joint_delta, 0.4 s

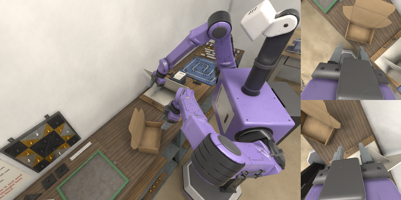R joints 165 -11 -10 128 -132 24 85, 490 -275 281, 44 3 -90, 53 -82 23, 50. L joints 134 24 67 126 -63 -80 120, 407 23 313, 43 -1 -90, -2 -100 0, 50. Torso joints 820. Base. Camera 386 493 976, 12 -69 -72, -99 -8 -9

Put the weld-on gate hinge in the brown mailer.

R476495472575635191518500
